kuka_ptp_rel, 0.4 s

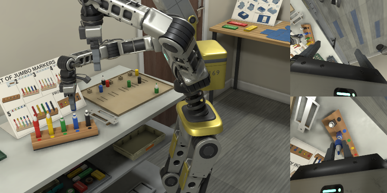R joints 77 19 -73 72 -106 98 -128, 531 -94 165, 0 -1 -100, 3 100 -1, 24. L joints -23 142 51 81 136 -108 33, 390 260 516, 0 0 -100, 0 100 0, 110. Torso joints 467. Base. Camera 361 1324 935, -10 -88 -47, -99 14 -4

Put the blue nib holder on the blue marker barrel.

R: PTP_REL {A1 -0.05, A2 -0.31, A3 -0.04, A4 -0.65, A5 0.03, A6 -0.27, A7 -0.19}
R: GRIP(0.0)
L: PTP_REL {A1 -0.02, A2 -0.06, A3 -0.02, A4 -0.02, A5 -0.04, A6 0.00, A7 -0.06}
